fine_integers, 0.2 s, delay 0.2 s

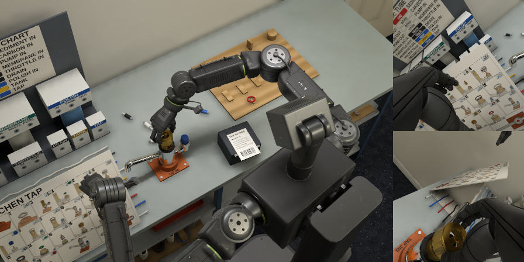R 492 113 191, 0 0 -100, -4 100 0, 43, tips 12 10 104, 20 66 105, 5 66 106, -8 36 47, -18 35 43. L 394 411 301, 0 0 -100, -100 0 0, 81, tips 13 10 103, 18 -89 104, 3 -90 105, -11 -90 102, -24 -88 86. Base. Camera -263 628 1597, 42 -36 -83, -65 -76 1
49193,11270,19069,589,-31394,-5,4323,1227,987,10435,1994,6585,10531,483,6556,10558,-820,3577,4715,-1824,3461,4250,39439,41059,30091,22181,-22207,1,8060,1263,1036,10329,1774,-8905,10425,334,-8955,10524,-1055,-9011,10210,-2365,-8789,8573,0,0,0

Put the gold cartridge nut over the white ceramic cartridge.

49147,11108,18877,582,-31401,-12,2832,1311,2985,10133,1892,5653,10410,488,5510,10312,-826,3589,4694,-1772,3385,4314,39437,41021,30103,22178,-22201,9,8060,1263,1036,10329,1774,-8905,10425,334,-8955,10524,-1055,-9011,10210,-2365,-8789,8573,1,9,-1
